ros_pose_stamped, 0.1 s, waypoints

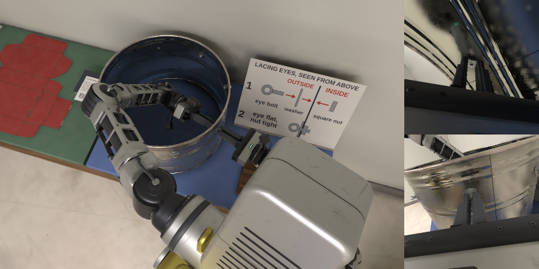R 363 257 205, -8 100 0, 100 8 0, 6. L 360 296 205, 8 -100 0, 71 6 -70, 15. Base. Camera -7 46 1117, 32 25 -91, 64 -77 1
right_pose: {position: {x: 0.3630, y: 0.2572, z: 0.2048}, orientation: {x: -0.479, y: -0.519, z: -0.481, w: 0.520}}
right_gripper: {position: 0.0060}
left_pose: {position: {x: 0.3597, y: 0.2962, z: 0.2050}, orientation: {x: 0.247, y: 0.664, z: -0.641, w: 0.296}}
left_gripper: {position: 0.0151}
base: {forward: 0.0000, left: 0.0000, turn_left: 0.000}

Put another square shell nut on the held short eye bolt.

right_pose: {position: {x: 0.3625, y: 0.2574, z: 0.2046}, orientation: {x: -0.479, y: -0.520, z: -0.480, w: 0.520}}
right_gripper: {position: 0.0001}
left_pose: {position: {x: 0.3601, y: 0.2913, z: 0.2051}, orientation: {x: 0.251, y: 0.662, z: -0.643, w: 0.293}}
left_gripper: {position: 0.0000}
base: {forward: 0.0002, left: 0.0000, turn_left: 0.000}
